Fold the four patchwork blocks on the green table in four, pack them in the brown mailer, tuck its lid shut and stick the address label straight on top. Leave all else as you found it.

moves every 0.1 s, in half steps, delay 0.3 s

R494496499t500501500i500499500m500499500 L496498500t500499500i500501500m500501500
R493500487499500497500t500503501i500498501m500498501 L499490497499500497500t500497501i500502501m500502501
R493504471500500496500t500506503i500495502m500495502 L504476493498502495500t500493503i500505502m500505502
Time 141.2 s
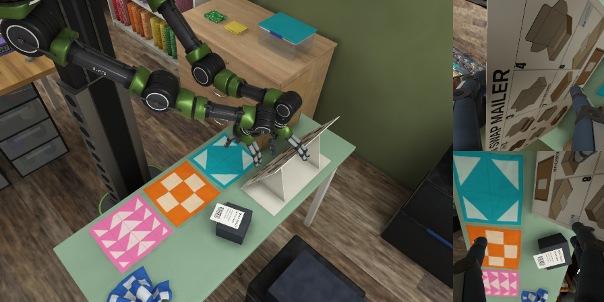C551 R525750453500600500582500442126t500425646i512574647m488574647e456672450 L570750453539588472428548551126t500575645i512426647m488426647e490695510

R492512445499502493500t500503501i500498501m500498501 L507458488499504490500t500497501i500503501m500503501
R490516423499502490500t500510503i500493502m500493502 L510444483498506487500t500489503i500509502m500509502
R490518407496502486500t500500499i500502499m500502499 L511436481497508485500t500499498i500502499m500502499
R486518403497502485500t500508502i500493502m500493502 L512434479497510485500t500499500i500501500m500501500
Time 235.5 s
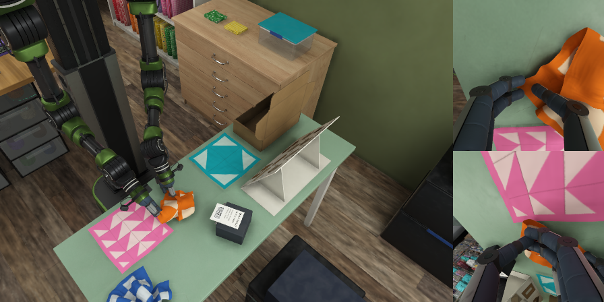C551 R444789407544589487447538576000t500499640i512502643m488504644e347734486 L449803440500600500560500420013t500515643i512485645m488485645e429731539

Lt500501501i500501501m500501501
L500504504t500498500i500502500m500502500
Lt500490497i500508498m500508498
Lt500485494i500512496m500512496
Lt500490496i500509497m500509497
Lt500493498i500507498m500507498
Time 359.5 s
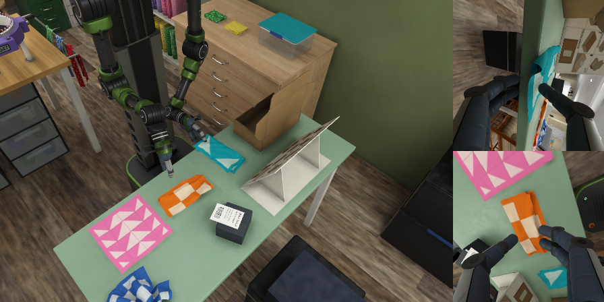C551 R453766442508598484459517590032t500475646i512524647m488524647e388734532 L482807518564541435529409471029t500524646i512477647m488477647e470734606

Lt500496499i500503499m500503499
Lt500499501i500502501m500502501
Lt500498500i500502500m500502500
L500498500t500493498i500506499m500505499
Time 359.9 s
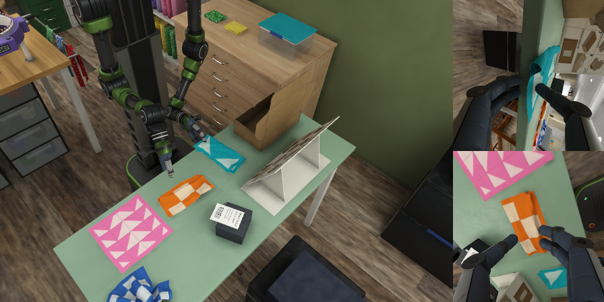C551 R453766442508598484459517590032t500475646i512524647m488524647e388734532 L482807518564541435529409471019t500518645i512482646m488482646e470734606

Lt500500501i500501500m500501500
Lt500499500i500501500m500502500
Lt500498500i500501500m500501500
Lt500497500i500502500m500502500
L500498500t500498499m500501500
Lt500492497i500505498m500505498
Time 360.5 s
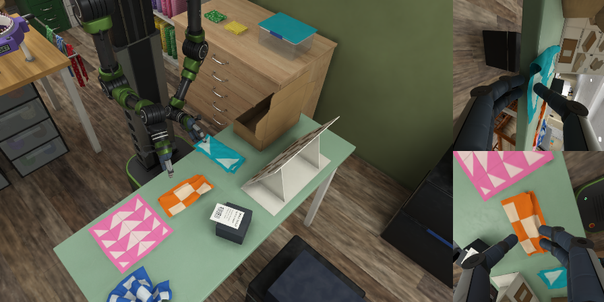C551 R453766442508598484459517590032t500475646i512524647m488524647e388734532 L482807517564541435529409471013t500516645i512486646m488485646e470734606

Lt500498499i500501500m500501500
Lt500493498i500504499m500504499
Lt500488495i500507497m500507497
Lt500485493i500509496m500509496
Lt500499500i500498501m500498501
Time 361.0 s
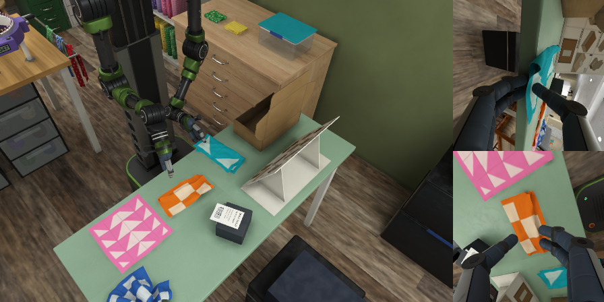C551 R453766442508598484459517590032t500475646i512524647m488524647e388734532 L482807517564541435529409471009t500514645i512489645m488488645e470734606

Lt500496499i500499501m500499501
Lt500490496i500503499m500504499
L502502501t500487494i500507497m500508497
hold
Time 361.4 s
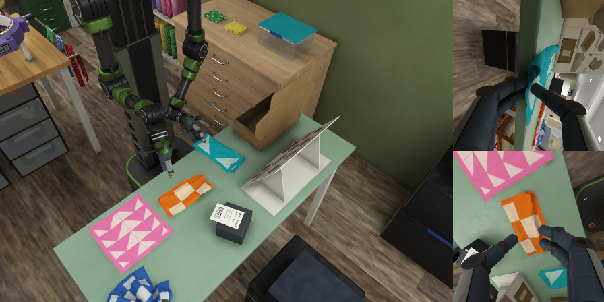C551 R453766442508598484459517590032t500475646i512524647m488524647e388734532 L482806517564541435529409471002t500512644i512493644m488492644e470734606

Lt500488495i500504499
L502502501
hold
Lt500488495
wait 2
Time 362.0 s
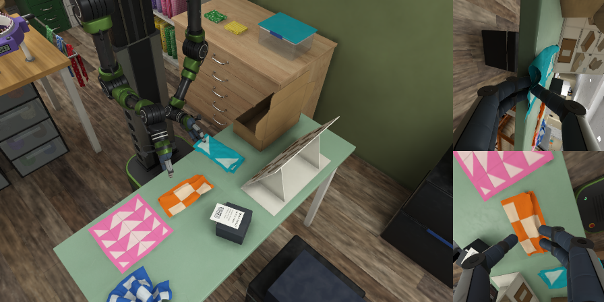C551 R453766442508598484459517590032t500475646i512524647m488524647e388734532 L482806517564541435529409472000t500511643i512497643m488495643e470734606

L502494501504500505500
L504484500508500507500
L506470497512500511500
L509460496515500515500t500490496i500506498
L511452492517500519500m500505498
L515450490521502521500m500506498
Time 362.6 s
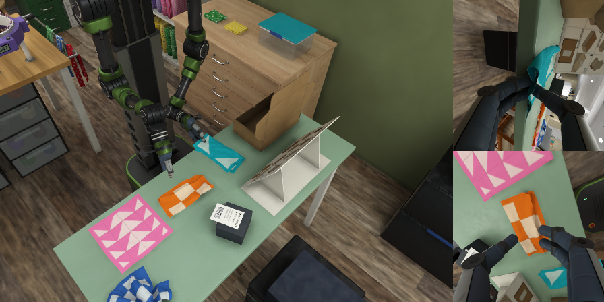C551 R453766442508598484459517590032t500475646i512524647m488524647e388734532 L482805517564543436530410470000t500508643i512495644m488495643e471734608

L516450488522502522500t500492496
L517450486524502523500
L519452483525500525500
L521454482525500525500
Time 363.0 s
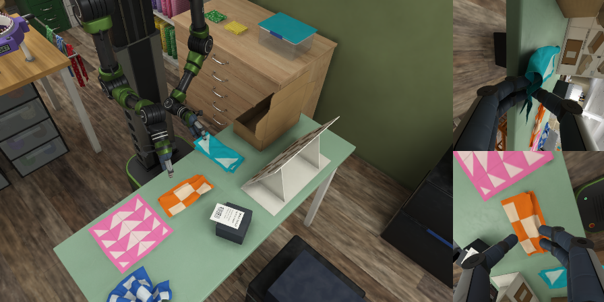C551 R453766442508598484459517590032t500475646i512524647m488524647e388734532 L483800516559555441539416462000t500506642i512494645m488494644e476733617

L524456481525500525500
L525460480525500525500
L526464478525502525500
L526470478525502525500m500506498
